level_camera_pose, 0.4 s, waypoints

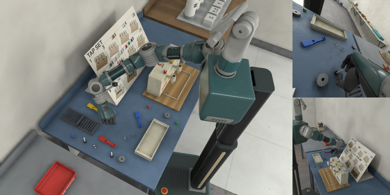R -115 1214 735, 1 100 0, 55 0 -84, 7, tips 18 31 107, 18 63 108, 6 43 74, -10 40 66, -21 39 59. Base. Camera 2042, 5 80 59, 100 -7 0
R471803434501600500555500416007t500500500i500500500m500500500r500500500l500500500 B500500500

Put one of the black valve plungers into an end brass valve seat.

R471804433501600501555500416000t500505500i500495500
